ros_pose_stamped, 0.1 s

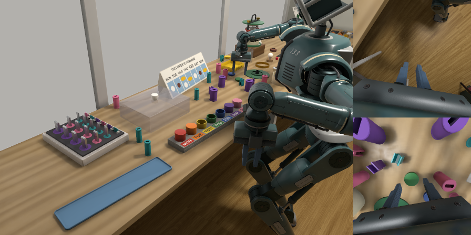R 282 -459 56, 0 -1 -100, 100 -7 0, 56. L 299 520 152, 1 0 -100, -100 2 -1, 21. Base. Camera 413 1218 685, 13 -86 -50, -99 -15 0
right_pose: {position: {x: 0.2823, y: -0.4594, z: 0.0555}, orientation: {x: 0.730, y: 0.684, z: -0.003, w: 0.001}}
right_gripper: {position: 0.0561}
left_pose: {position: {x: 0.2986, y: 0.5203, z: 0.1524}, orientation: {x: -0.701, y: 0.713, z: -0.002, w: 0.003}}
left_gripper: {position: 0.0212}
base: {forward: 0.0000, left: 0.0000, turn_left: 0.000}

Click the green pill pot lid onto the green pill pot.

right_pose: {position: {x: 0.2814, y: -0.4595, z: 0.0485}, orientation: {x: 0.730, y: 0.683, z: -0.003, w: 0.001}}
